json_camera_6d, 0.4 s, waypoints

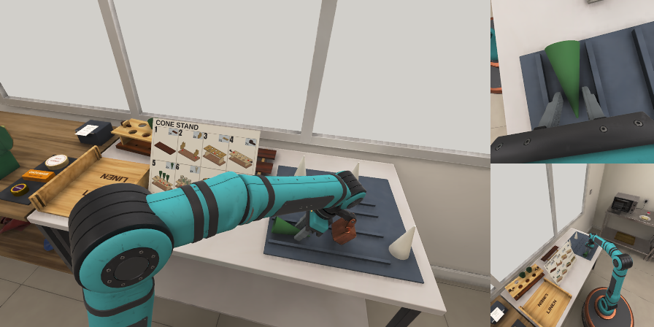R 174 219 827, -42 66 62, 21 -60 78, 36. Camera 700, 1 -79 -61
{"arm": {"position": [0.174, 0.219, 0.827], "rotation": [-0.884, -0.454, -0.110, 0.209, -0.595, 0.776], "gripper": 0.036}}

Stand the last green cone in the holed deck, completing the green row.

{"arm": {"position": [0.159, 0.203, 0.820], "rotation": [-0.952, -0.304, 0.026, 0.209, -0.589, 0.781], "gripper": 0.036}}
